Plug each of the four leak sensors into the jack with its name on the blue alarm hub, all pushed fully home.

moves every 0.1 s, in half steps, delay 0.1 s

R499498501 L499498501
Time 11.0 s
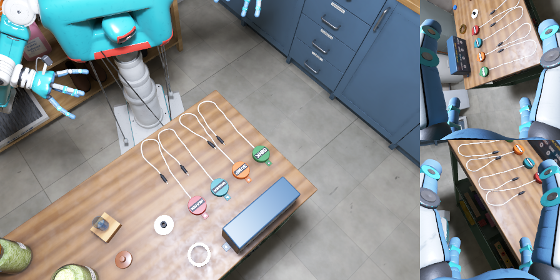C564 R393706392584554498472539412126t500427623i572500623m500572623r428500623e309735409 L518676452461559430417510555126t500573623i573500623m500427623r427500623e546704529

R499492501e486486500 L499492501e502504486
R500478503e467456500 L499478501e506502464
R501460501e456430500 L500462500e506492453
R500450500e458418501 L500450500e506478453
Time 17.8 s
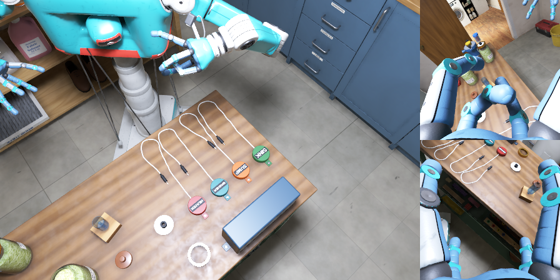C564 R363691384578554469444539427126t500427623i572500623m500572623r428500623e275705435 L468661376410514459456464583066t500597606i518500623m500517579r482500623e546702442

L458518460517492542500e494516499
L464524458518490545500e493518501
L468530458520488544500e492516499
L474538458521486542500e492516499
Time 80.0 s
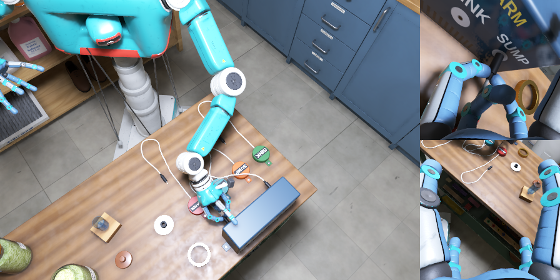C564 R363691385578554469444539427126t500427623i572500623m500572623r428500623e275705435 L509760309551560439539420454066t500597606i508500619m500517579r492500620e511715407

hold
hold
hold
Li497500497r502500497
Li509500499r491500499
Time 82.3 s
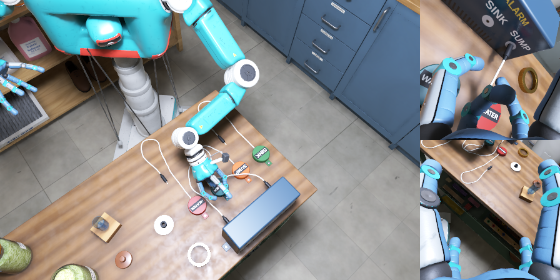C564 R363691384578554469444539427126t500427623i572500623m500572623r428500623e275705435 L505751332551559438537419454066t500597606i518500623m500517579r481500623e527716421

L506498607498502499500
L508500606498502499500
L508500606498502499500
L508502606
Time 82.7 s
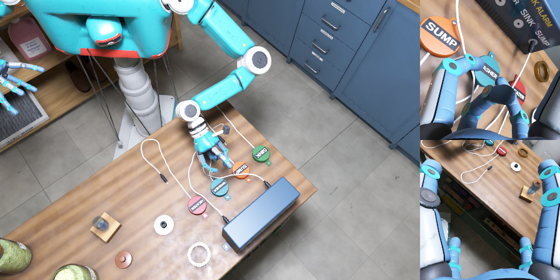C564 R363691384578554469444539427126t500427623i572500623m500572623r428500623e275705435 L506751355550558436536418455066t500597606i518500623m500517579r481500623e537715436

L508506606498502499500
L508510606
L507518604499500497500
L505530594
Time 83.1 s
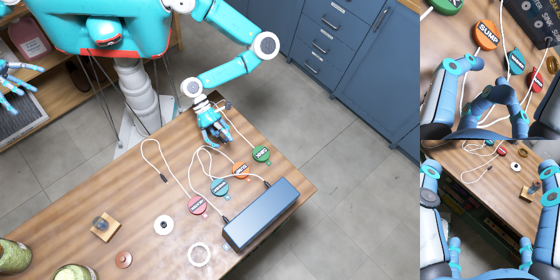C564 R363691384578554469444539427126t500427623i572500623m500572623r428500623e275705435 L508753378550556434534417455066t500597606i518500623m500517579r481500623e544713450

L504546561
L501554527500502500500
L499546508
L499532502
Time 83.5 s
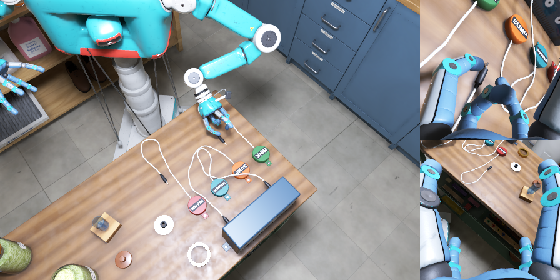C564 R363691384578554469444539427126t500427623i572500623m500572623r428500623e275705435 L508763389550556433533417455066t500597606i518500623m500517579r481500623e543715457

L500514500
hold
hold
L500500489
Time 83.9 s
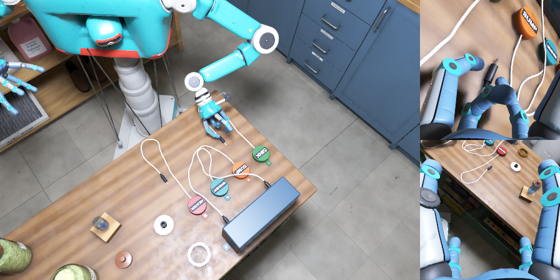C564 R363691384578554469444539427126t500427623i572500623m500572623r428500623e275705435 L508766389550556433533417455066t500597606i518500623m500517579r481500623e543716457

L500502480500498500500
L501504477
L501506478498498499500
L501508487
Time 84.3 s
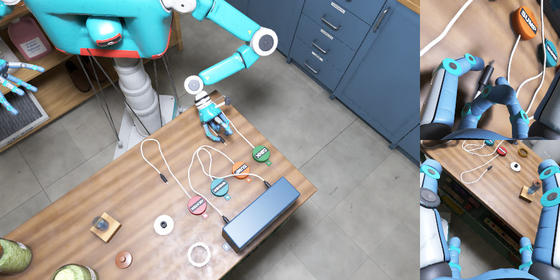C564 R363691384578554469444539427126t500427623i572500623m500572623r428500623e275705435 L509767385550556434533417455066t500597606i518500623m500517579r481500623e541718455

L499510497
L499508502
L499506502
L500504500
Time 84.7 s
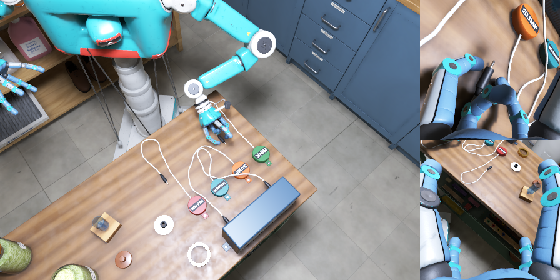C564 R363691384578554469444539427126t500427623i572500623m500572623r428500623e275705435 L509769384551555434533417456066t500597606i518500623m500517579r481500623e540719455

L502502501
L502502501
hold
hold
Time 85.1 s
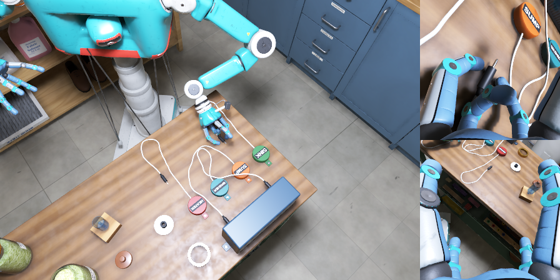C564 R363691384578554469444539427126t500427623i572500623m500572623r428500623e275705435 L508770384551555434534417456065t500597606i518500623m500518578r481500623e540719455

Li492500500r509500500
Li490500500r510500500
Li489500499r511500499
Li490500497r510500497
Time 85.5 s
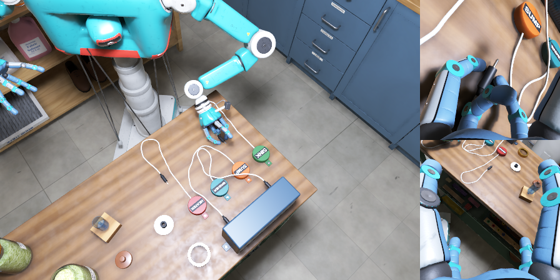C564 R363691384578554469444539427126t500427623i572500623m500572623r428500623e275705435 L508770384551555434534417456065t500597606i512500624m500518578r488500624e540719455

Li488500495r511500495
Li485500493r514500494
hold
hold
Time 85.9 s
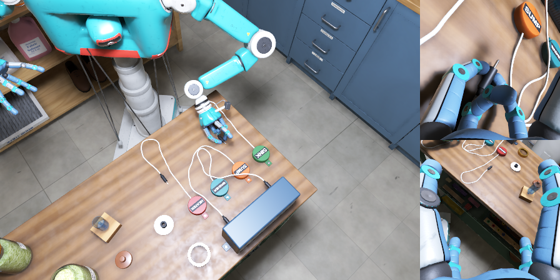C564 R363691384578554469444539427126t500427623i572500623m500572623r428500623e275705435 L508770384551556434534417456065t500597606i510500624m500518578r490500624e540719455

hold
L502492501
L503482499
L504470495500500500500
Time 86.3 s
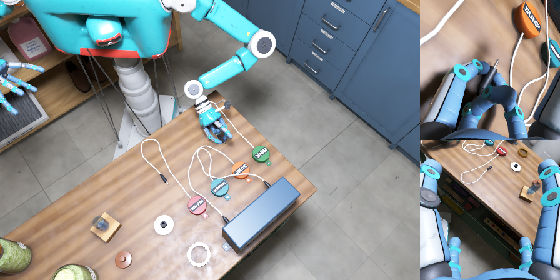C564 R363691384578554469444539427126t500427623i572500623m500572623r428500623e275705435 L509769384551556434534417456065t500597606i510500624m500518578r490500625e541719455

L506460492
L511456474502498501500
L519456456504498502500
L527462438503500503500
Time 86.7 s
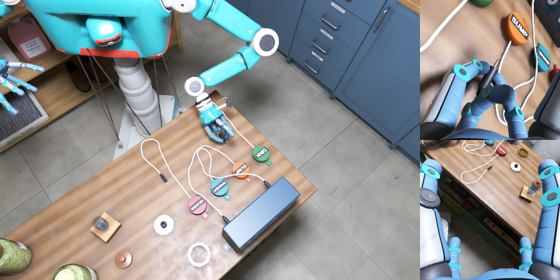C564 R363690384578554469444539427126t500427623i572500623m500572623r428500623e275705435 L511761380551557435535418455066t500597606i510500624m500517579r490500625e543714451

L531470424505500504500
L529476417505500504500
L526478415505500504500
L516482413505500504500
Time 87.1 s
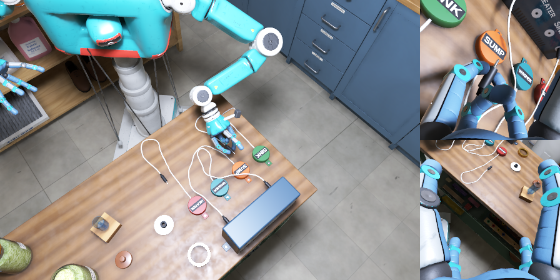C564 R363691384578554469444539427126t500427623i572500623m500572623r428500623e275705435 L517756363549560437537420453066t500597606i510500624m500517579r490500625e543709442

L503486412505500504500
L485494413
L471500416504500502500e451526437
L470504424506500502500
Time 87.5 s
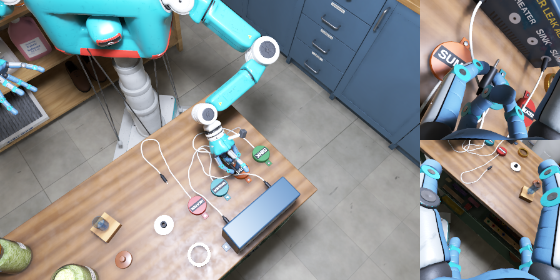C564 R363691384578554469444539427126t500427623i572500623m500572623r428500623e275705435 L516754344548564440540423450066t500597606i510500624m500517579r489500625e535712429

L477506431503500503500
L496510444501500503500
L510514456
L515512470
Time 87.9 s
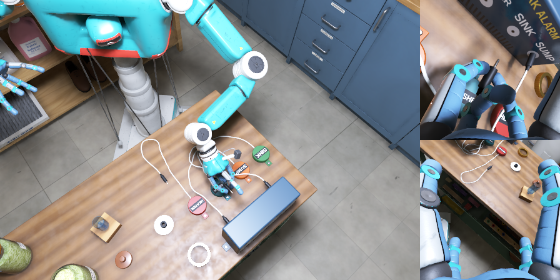C564 R363691384578554469444539427126t500427623i572500623m500572623r428500623e275705436 L514757330547566442542425448066t500597606i510500624m500517579r489500625e528713420

L514508482
L508502492
hold
L500496500
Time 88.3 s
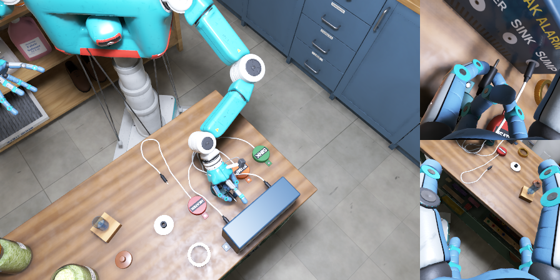C564 R363691384578554469444539427126t500427623i572500623m500572623r428500623e275705436 L516759326547566442541425448066t500597606i510500624m500517579r489500625e527713419

hold
L503496499
L509496489502500501500
L518496479
L523496473503498503500
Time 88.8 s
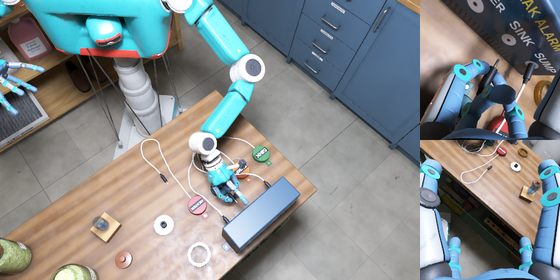C564 R363691384578554469444539427126t500427623i572500623m500572623r428500623e275705435 L517758325547567442542425448066t500597606i510500624m500517579r489500625e526713418

L524496475
L518496479
L510500487
L504500491
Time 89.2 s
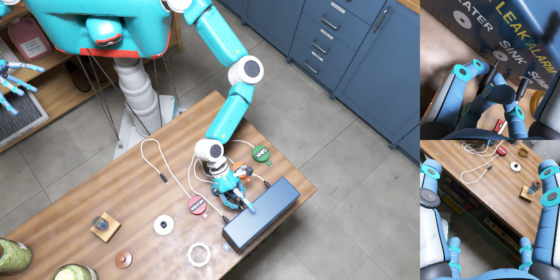C564 R363691384578554469444539427126t500427623i572500623m500572623r428500623e275705435 L522758319546568443543427447066t500597606i510500624m500517579r489500625e524711415

L503502493
L503500493
L507498494
hold
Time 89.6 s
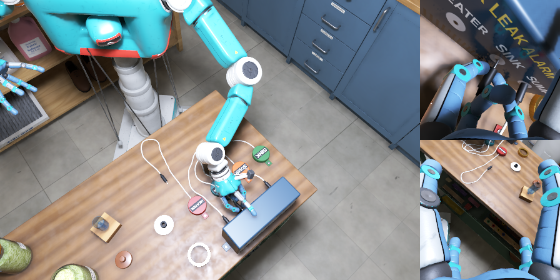C564 R363691384578554469444539427126t500427623i572500623m500572623r428500623e275705435 L522759318546568443543427447066t500597606i510500624m500517579r490500625e523711414

hold
L501496503
L497494507
hold
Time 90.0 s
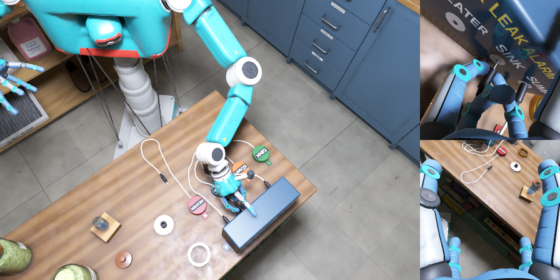C564 R363691384578554469444539427126t500427623i572500623m500572623r428500623e275705435 L522759318546568443543427447066t500597606i510500624m500517579r489500625e524711414

L500496504
L504496502
L505496498
L504496495
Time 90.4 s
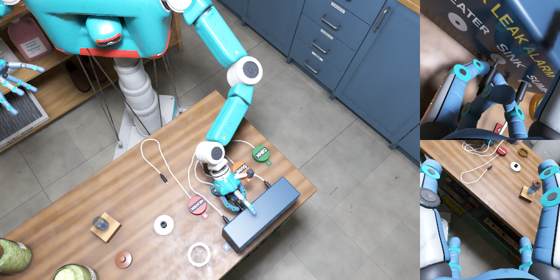C564 R363691384578554469444539427126t500427623i572500623m500572623r428500623e275705435 L522759318546568443543427447066t500597606i510500624m500517579r489500625e524711415

L504496495
hold
hold
L499496502
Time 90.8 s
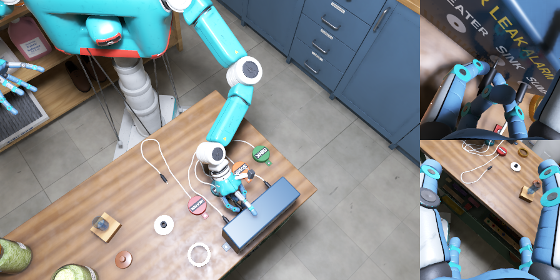C564 R363691384578554469444539427126t500427623i572500623m500572623r428500623e275705435 L523759318546569443544427447066t500597606i510500624m500517579r489500625e524711414

L498496506
L498494506
L498492504
L502492501
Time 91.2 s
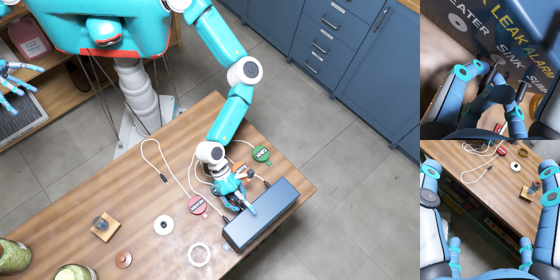C564 R363691384578554469444539427126t500427623i572500623m500572623r428500623e275705435 L522758319546568443543427447066t500597606i510500624m500517579r489500625e524711415

L503496497
L504498495
L504496495
hold
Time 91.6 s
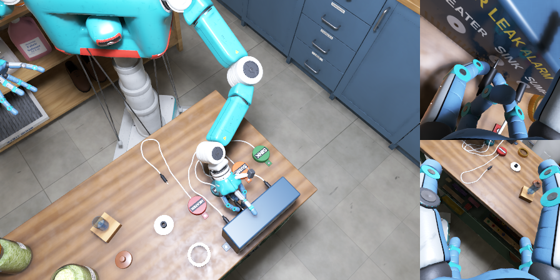C564 R363691384578554469444539427126t500427623i572500623m500572623r428500623e275705435 L522758318546568443543427447066t500597606i510500624m500517579r489500625e524711414

hold
hold
L499496502
L497498507500502500500
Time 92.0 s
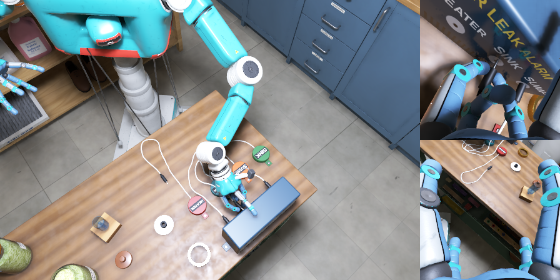C564 R363691384578554469444539427126t500427623i572500623m500572623r428500623e275705435 L522758318546568443543427447066t500597606i510500624m500517579r489500625e524711414

L498502506507510505500
L500504504511516509500
L504500502508512506500
L503500499
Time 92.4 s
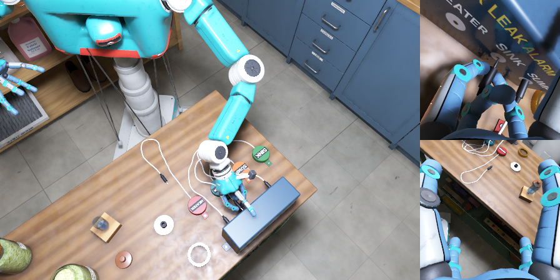C564 R363691384578554469444539427126t500427623i572500623m500572623r428500623e275705435 L522759319540572444542431441066t500597606i510500624m500517579r489500625e526710415

L502498496
L503498497
L503498497
L503496497
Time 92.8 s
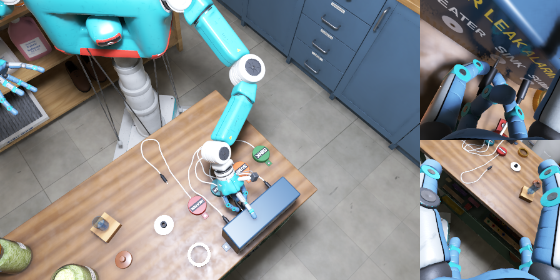C564 R363691384578554469444539427126t500427623i572500623m500572623r428500623e275705435 L523759318538574444542432439066t500597606i510500624m500517579r489500625e526709415

hold
L503496499
hold
hold
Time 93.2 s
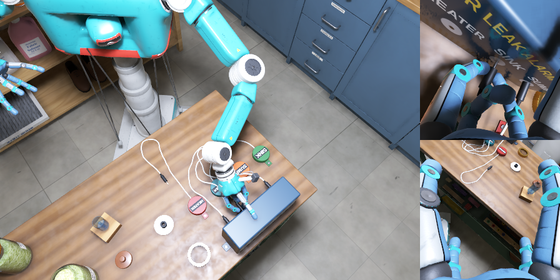C564 R363691384578554469444539427126t500427623i572500623m500572623r428500623e275705435 L523759318538574444542432439066t500597606i510500624m500517579r489500625e526709415

L503496497
L504496495
L504496495
L506498496
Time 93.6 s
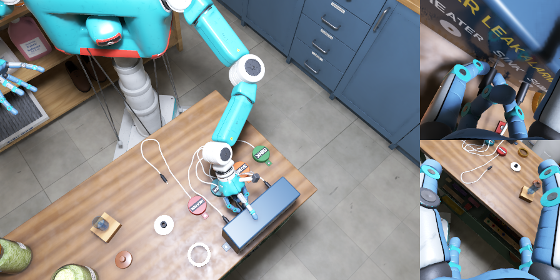C564 R363691384578554469444539427126t500427623i572500623m500572623r428500623e275705435 L523759317538574444542432439066t500597606i510500624m500517579r489500625e526709414

hold
L503496497
hold
hold
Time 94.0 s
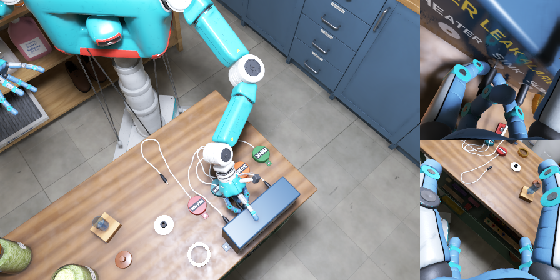C564 R363691384578554469444539427126t500427623i572500623m500572623r428500623e275705435 L524759317538574444542432439066t500597606i510500624m500517579r489500625e525709414

hold
Li508500500r493500500
Li509500500r491500500
Li509500500r491500500
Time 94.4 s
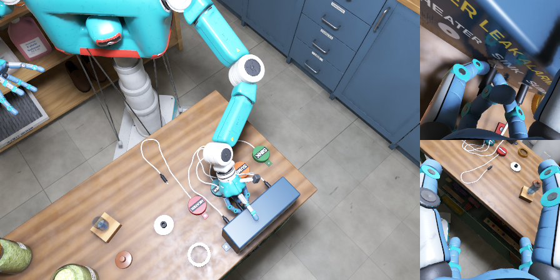C564 R363691384578554469444539427126t500427623i572500623m500572623r428500623e275705435 L524759317538573444542432439066t500597606i513500624m500517579r486500625e525709414

Li508500500r493500500
Li503500500r498500499
Li501500500r501500499
Li499500500
L499498502
hold
Lr500500499
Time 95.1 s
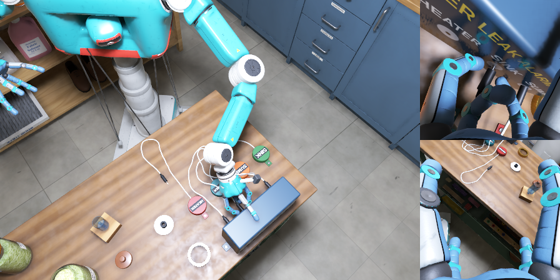C564 R363691384578554469444539427126t500427623i572500623m500572623r428500623e275705435 L524759316538573444542432439066t500597606i518500624m500517579r482500623e525709414

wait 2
L495498507494498498500
L490500513490494493500
L483502519487490490500
L479502524485490489500
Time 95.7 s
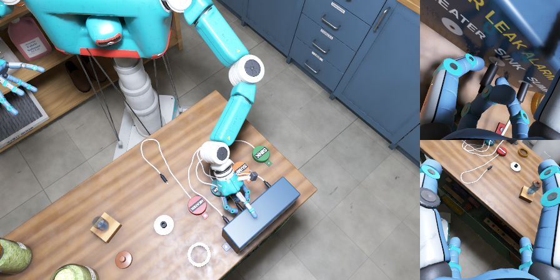C564 R363691384578554469444539427126t500427623i572500623m500572623r428500623e275705435 L522760319544568441541427445066t500597606i518500624m500517579r482500623e525711416

L483500519487492490500
L490500513488492493500
hold
hold
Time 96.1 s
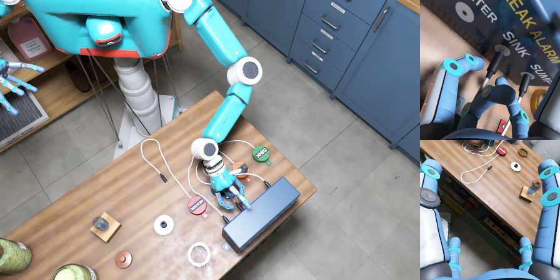C564 R363691384578554469444539427126t500427623i572500623m500572623r428500623e275705435 L519760321550560438539420454066t500597606i518500624m500517579r482500623e524715417

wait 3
Li487500497r513500497
Li483500493r515500494
Li483500492r515500494
Li485500492r515500492
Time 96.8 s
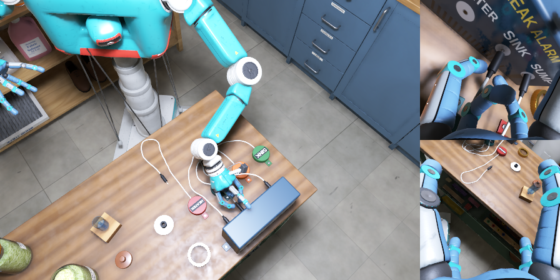C564 R363691384578554469444539427126t500427623i572500623m500572623r428500623e275705435 L520760321550560438539420454066t500597606i508500621m500517579r491500620e524715417

Li483500489r515500491
Li483500487
Lr515500490
hold
hold
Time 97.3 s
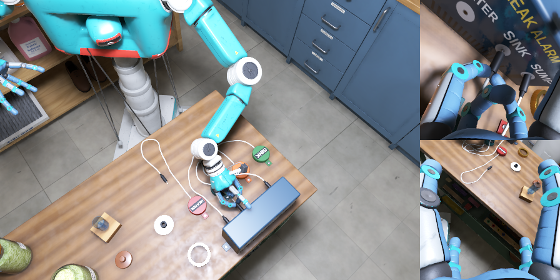C564 R363691384578554469444539427126t500427623i572500623m500572623r428500623e275705435 L520760321550560438539420454066t500597606i508500620m500517579r492500620e524715417

L503498497
L508498491
L510496487
L513494484499500497500
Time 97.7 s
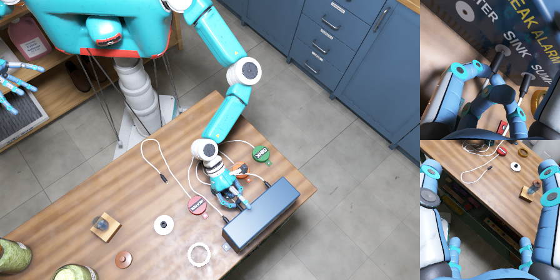C564 R363690385578554469444539427126t500427623i572500623m500572623r428500623e275705435 L520760321550561438539421454066t500597606i508500620m500517579r492500620e524714417

L516494483
L520494480
L520496480
L516496483
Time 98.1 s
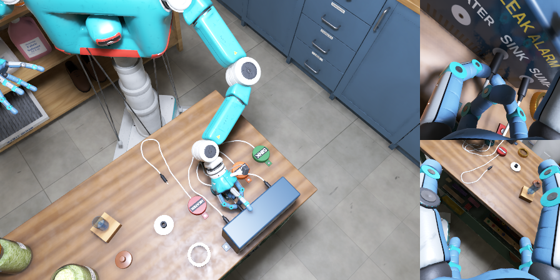C564 R363690385578554469444539427126t500427623i572500623m500572623r428500623e275705435 L521760319551561439539421453066t500597606i509500619m500517579r492500620e523714416

hold
hold
L510496491
L503496499
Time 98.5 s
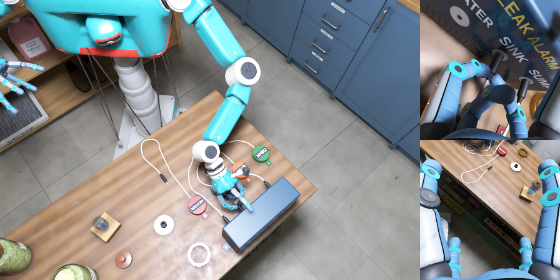C564 R363690385578554469444539427126t500427623i572500623m500572623r428500623e275705435 L521760319550561439539421453066t500597606i509500619m500517579r492500619e523714416

L502498501
hold
hold
Li509500499r491500499
hold
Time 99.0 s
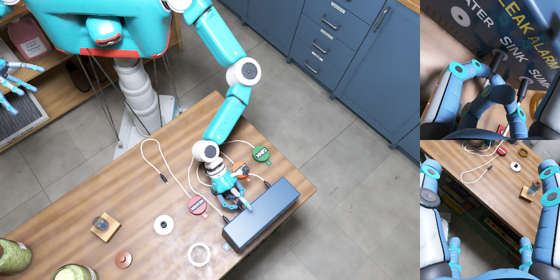C564 R363691384578554469444539427126t500427623i572500623m500572623r428500623e275705435 L521760319551560438538420454066t500597606i508500619m500517579r492500620e524714416

hold
Li511500500r490500500
L499496502i506500503r494500503
Li502500504r498500504
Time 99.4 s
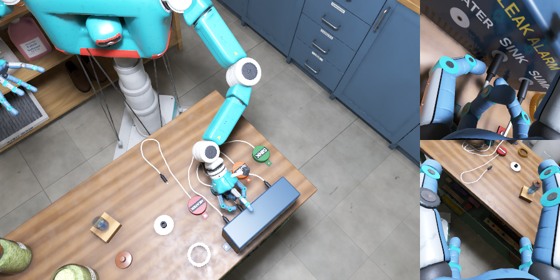C564 R363691384578554469444539427126t500427623i572500623m500572623r428500623e275705435 L521760319551560438538420454066t500597606i518500618m500517579r482500618e524714416

Li497500503r501500503
Li498500502r502500502
Li498500501
Li500500501
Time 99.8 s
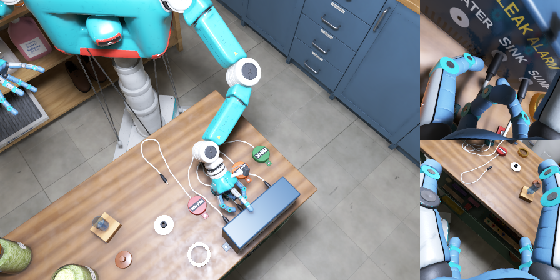C564 R363691384578554469444539427126t500427623i572500623m500572623r428500623e275705435 L521760319551560438538420454066t500597606i519500623m500517579r481500623e524714416

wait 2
L493482512
L482468523
L463460536
L443460545
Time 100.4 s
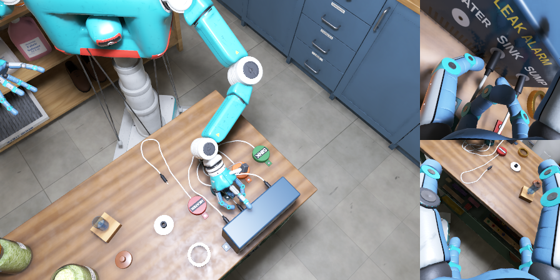C564 R363691384578554469444539427126t500427623i572500623m500572623r428500623e275705435 L519757321551560438538420454066t500597606i519500623m500517579r481500623e525713417

L424470550498500499500
L411482551
L402490549499500497500
L401494548
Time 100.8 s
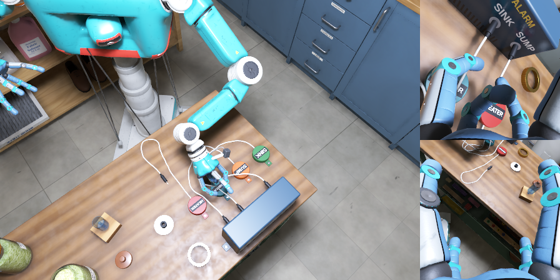C564 R363691384578554469444539427126t500427623i572500623m500572623r428500623e275705435 L501751332551559437538419455066t500597606i519500623m500517579r482500623e522717417

L399498548498502499500
L399500546498502499500e445536487
L400502544e436538487
L399508546499500497500
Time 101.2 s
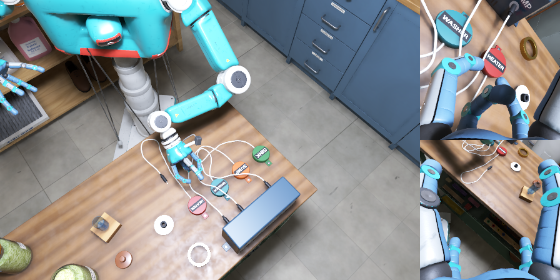C564 R363691384578554469444539427126t500427623i572500623m500572623r428500623e275705435 L479751342551558436537418455066t500597606i519500623m500517579r482500623e510724414

L402518545
L409530539498502499500
L438544523
L467554510
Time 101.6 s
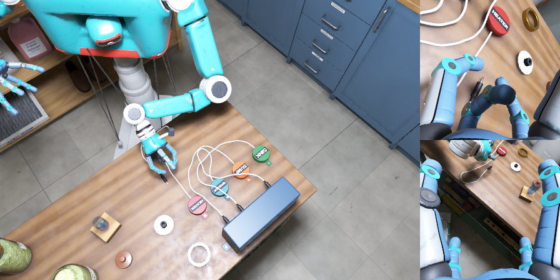C564 R363691384578554469444539427126t500427623i572500623m500572623r428500623e275705435 L460755350551556435535417456066t500597606i519500623m500517579r482500623e498729412

L488548502500500500500
L496532498
L500514500
hold
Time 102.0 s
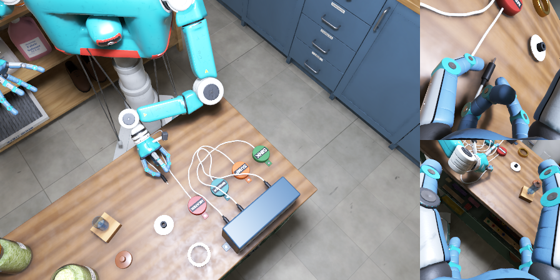C564 R363691384578554469444539427126t500427623i572500623m500572623r428500623e275705435 L456766351551556435535417456066t500597606i519500623m500517579r482500623e494733414

hold
hold
L501498492
L504500480
